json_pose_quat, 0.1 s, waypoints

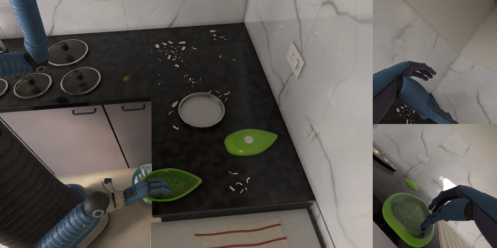R 418 -652 950, 57 -35 -74, 63 -39 67, 32, tips 15 18 144, 23 66 142, 6 65 142, -10 67 137. L 727 -68 1508, 61 -78 -15, -79 -60 -14, 116, tips 15 27 139, 23 -111 142, 6 -111 142, -11 -112 137. Camera 195 -1000 1895, 45 40 -80, 64 -77 -2
{"right": {"position": [0.418, -0.652, 0.950], "rotation": [0.313, 0.815, 0.456, 0.175], "gripper": 0.032, "thumb": [0.015, 0.018, 0.144], "index": [0.023, 0.066, 0.142], "middle": [0.006, 0.065, 0.142], "ring": [-0.010, 0.067, 0.137]}, "left": {"position": [0.727, -0.068, 1.508], "rotation": [0.242, 0.657, -0.376, 0.606], "gripper": 0.116, "thumb": [0.015, 0.027, 0.139], "index": [0.023, -0.111, 0.142], "middle": [0.006, -0.111, 0.142], "ring": [-0.011, -0.112, 0.137]}}

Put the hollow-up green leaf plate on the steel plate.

{"right": {"position": [0.402, -0.670, 0.951], "rotation": [0.309, 0.817, 0.454, 0.178], "gripper": 0.033, "thumb": [0.014, 0.014, 0.143], "index": [0.023, 0.065, 0.142], "middle": [0.006, 0.066, 0.142]}, "left": {"position": [0.728, -0.068, 1.508], "rotation": [0.242, 0.659, -0.375, 0.606]}}
